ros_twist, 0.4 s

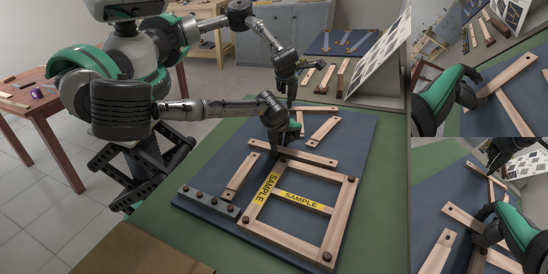R 524 -19 34, 0 -1 -100, 22 98 -1, 41, tips 15 19 124, 24 75 126, 6 75 125, -10 40 66, -22 39 60. L 527 231 62, 1 1 -100, 1 -100 -1, 42, tips 15 -18 124, 23 -75 126, 6 -75 126, -10 -40 65, -22 -39 60. Base. Camera 606 -641 519, -38 73 -56, 92 37 -13

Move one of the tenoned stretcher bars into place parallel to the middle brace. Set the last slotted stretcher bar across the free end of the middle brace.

right_twist: {linear: {x: 0.000, y: 0.000, z: 0.000}, angular: {x: 0.00, y: 0.00, z: 0.00}}
right_gripper: {position: 0.041}
right_thumb: {thumb_x: 0.000, thumb_y: 0.000, thumb_z: 0.000}
right_index: {index_x: 0.000, index_y: 0.000, index_z: 0.000}
right_middle: {middle_x: 0.000, middle_y: 0.000, middle_z: 0.000}
right_ring: {ring_x: 0.000, ring_y: 0.000, ring_z: 0.000}
right_little: {little_x: 0.000, little_y: 0.000, little_z: 0.000}
left_twist: {linear: {x: 0.035, y: -0.034, z: 0.033}, angular: {x: 0.00, y: 0.00, z: -0.69}}
left_gripper: {position: 0.042}
left_thumb: {thumb_x: 0.000, thumb_y: 0.000, thumb_z: 0.000}
left_index: {index_x: 0.000, index_y: 0.000, index_z: 0.000}
left_middle: {middle_x: 0.000, middle_y: 0.000, middle_z: 0.000}
left_ring: {ring_x: 0.000, ring_y: 0.000, ring_z: 0.000}
left_little: {little_x: 0.000, little_y: 0.000, little_z: 0.000}
cmd_vel: {linear: {x: 0.000, y: 0.000}, angular: {z: 0.000}}
